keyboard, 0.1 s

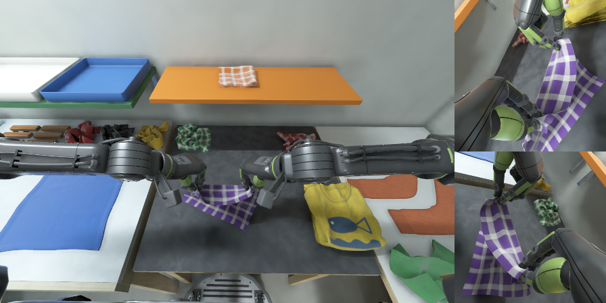R 68 445 256, 0 100 0, -69 0 72, 0, tips 16 40 125, 25 50 125, 9 51 126, -10 43 56, -22 41 51. L -91 448 258, 0 100 0, -73 0 -69, 0, tips 15 -40 125, 25 -53 126, 5 -50 126, -10 -43 56, -22 -42 51. Base. Camera 610, 0 75 66, 100 0 0

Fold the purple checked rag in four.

R> r16 L> r16
